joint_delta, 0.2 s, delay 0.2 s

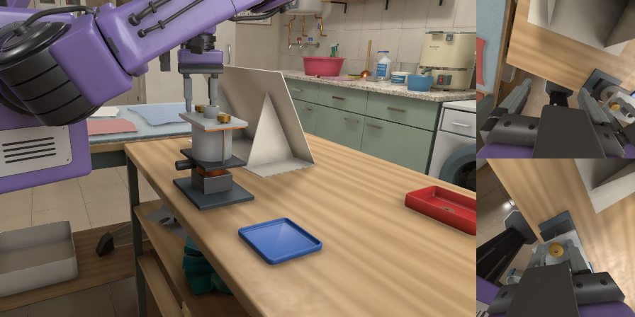R joints 122 31 75 109 -32 -101 44, 422 -59 191, 0 0 -100, 87 -49 0, 44. L joints 155 19 34 95 -4 -89 61, 490 146 259, 0 0 -100, 0 -100 0, 94. Torso joints 672. Base. Camera -65 -711 328, 65 70 -31, 74 -68 2

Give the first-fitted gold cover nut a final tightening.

R552485447499518546681456 L500500500500500499500500 B500500500
